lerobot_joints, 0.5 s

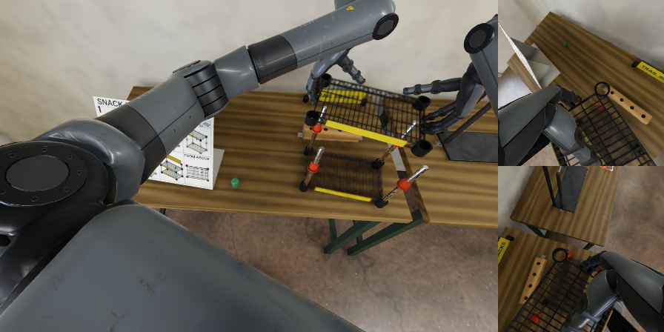R joints 59 32 -33 72 57 -101 122, 702 -147 370, 5 66 -75, 11 -75 -66, 96, tips 17 -13 122, 29 105 123, 6 107 124, -18 107 121. L joints 65 26 -43 73 59 -105 149, 681 61 369, 16 -57 -81, 13 -80 59, 96, tips 17 13 122, 29 -108 123, 6 -108 124, -18 -107 121. Torso joints 891. Base. Camera 112 33 781, 46 25 -85, 47 -88 0
{"right_j1.pos": 58.8, "right_j2.pos": 32.4, "right_j3.pos": -33.1, "right_j4.pos": 72.3, "right_j5.pos": 57.2, "right_j6.pos": -100.5, "right_j7.pos": 121.7, "right_grip.pos": 100, "right_thumb_x.pos": 16.8, "right_thumb_y.pos": -12.8, "right_thumb_z.pos": 121.9, "right_index_x.pos": 28.9, "right_index_y.pos": 104.7, "right_index_z.pos": 123.4, "right_middle_x.pos": 5.6, "right_middle_y.pos": 106.9, "right_middle_z.pos": 124.3, "right_ring_x.pos": -18.0, "right_ring_y.pos": 106.7, "right_ring_z.pos": 121.1, "left_j1.pos": 65.2, "left_j2.pos": 25.8, "left_j3.pos": -43.3, "left_j4.pos": 73.1, "left_j5.pos": 58.8, "left_j6.pos": -105.1, "left_j7.pos": 148.5, "left_grip.pos": 100, "left_thumb_x.pos": 17.2, "left_thumb_y.pos": 12.9, "left_thumb_z.pos": 121.9, "left_index_x.pos": 29.3, "left_index_y.pos": -108.3, "left_index_z.pos": 122.5, "left_middle_x.pos": 5.6, "left_middle_y.pos": -107.6, "left_middle_z.pos": 124.2, "left_ring_x.pos": -18.0, "left_ring_y.pos": -107.4, "left_ring_z.pos": 120.7, "t1.pos": 890.9, "forward.pos": 0.0, "left.pos": 0.0, "turn_left.pos": 0.0}

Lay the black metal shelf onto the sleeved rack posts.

{"right_j1.pos": 58.2, "right_j2.pos": 31.8, "right_j3.pos": -32.1, "right_j4.pos": 72.3, "right_j5.pos": 59.2, "right_j6.pos": -99.1, "right_j7.pos": 120.3, "right_grip.pos": 91, "right_thumb_x.pos": 16.9, "right_thumb_y.pos": -12.7, "right_thumb_z.pos": 122.2, "right_index_x.pos": 28.0, "right_index_y.pos": 91.6, "right_index_z.pos": 126.5, "right_middle_x.pos": 5.6, "right_middle_y.pos": 85.5, "right_middle_z.pos": 126.2, "right_ring_x.pos": -17.0, "right_ring_y.pos": 97.4, "right_ring_z.pos": 123.2, "left_j1.pos": 64.2, "left_j2.pos": 24.3, "left_j3.pos": -42.6, "left_j4.pos": 74.7, "left_j5.pos": 58.4, "left_j6.pos": -103.4, "left_j7.pos": 152.6, "left_grip.pos": 93, "left_thumb_x.pos": 17.3, "left_thumb_y.pos": 13.1, "left_thumb_z.pos": 122.1, "left_index_x.pos": 29.3, "left_index_y.pos": -106.2, "left_index_z.pos": 123.5, "left_middle_x.pos": 5.6, "left_middle_y.pos": -83.4, "left_middle_z.pos": 126.0, "left_ring_x.pos": -16.0, "left_ring_y.pos": -87.5, "left_ring_z.pos": 124.5, "t1.pos": 891.0, "forward.pos": -0.1, "left.pos": 0.0, "turn_left.pos": 0.0}
